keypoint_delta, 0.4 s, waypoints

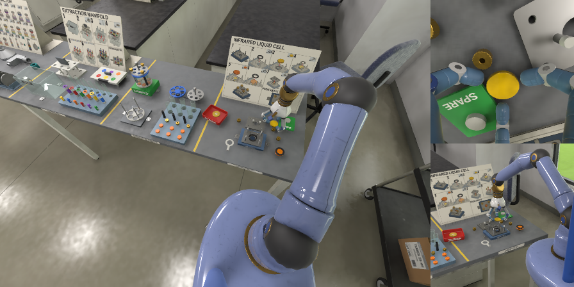R 303 696 554, -1 100 -1, -27 1 96, 48, tips 0 -32 133, 28 16 133, -27 16 132. Base. Camera 701, 0 85 53, 100 0 0

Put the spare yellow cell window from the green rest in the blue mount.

R500503499500501503500499503t500500500i500500500m500500500 B500500500
